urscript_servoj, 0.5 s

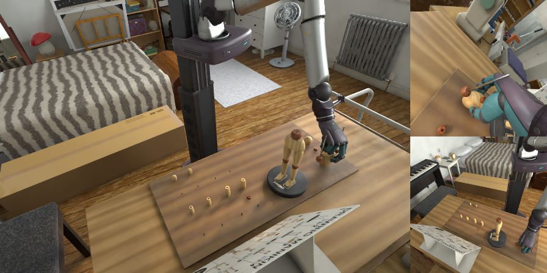R joints -16 77 -23 83 28 -7 6, 640 -52 65, -5 -11 -99, 93 -36 0, 33, tips 16 22 124, 24 69 126, 6 71 125, -10 41 58, -21 41 53. Torso joints 880. Base. Camera 764 -793 721, -55 53 -64, 74 67 -8
servoj([-0.2818, 1.3401, -0.4033, 1.4465, 0.4911, -0.1235, 0.1058])
rq_move(168)
set_thumb([0.016, 0.022, 0.124])
set_index([0.024, 0.069, 0.126])
set_middle([0.006, 0.071, 0.125])
set_ring([-0.010, 0.041, 0.058])
set_little([-0.021, 0.041, 0.053])
set_torso([0.880])
set_base([0.000, 0.000, 0.0000])

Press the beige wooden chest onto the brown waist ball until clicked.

servoj([-0.2069, 1.1374, -0.3484, 1.6096, 0.2402, -0.1801, -0.0641])
rq_move(208)
set_thumb([0.019, 0.055, 0.113])
set_index([0.022, 0.050, 0.121])
set_middle([0.005, 0.054, 0.119])
set_ring([-0.011, 0.042, 0.056])
set_little([-0.021, 0.041, 0.051])
